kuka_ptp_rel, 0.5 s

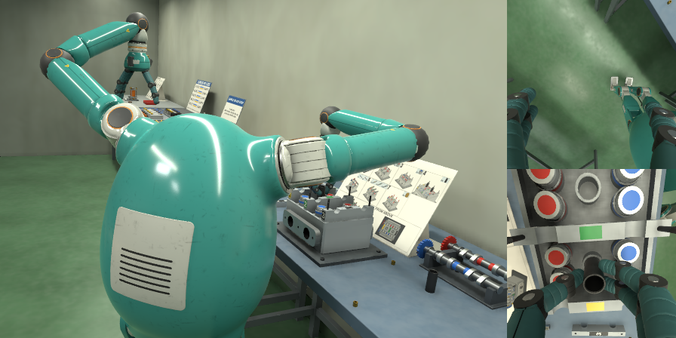R joints 88 65 -66 104 98 -93 -76, 451 -203 1015, -1 1 -100, -70 71 1, 15, tips 0 -16 145, 12 16 146, -12 16 146. L joints 147 100 -106 95 -62 115 -65, 337 429 1256, 0 0 -100, 0 -100 0, 126, tips 0 75 145, 12 -74 147, -12 -74 147. Torso joints 482. Base. Camera -881 -451 1400, 91 33 -24, 36 -93 7

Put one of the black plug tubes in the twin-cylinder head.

R: PTP_REL {A1 -1.07, A2 -0.21, A3 -0.34, A4 0.27, A5 -1.00, A6 0.93, A7 0.05}
R: GRIP(0.4)
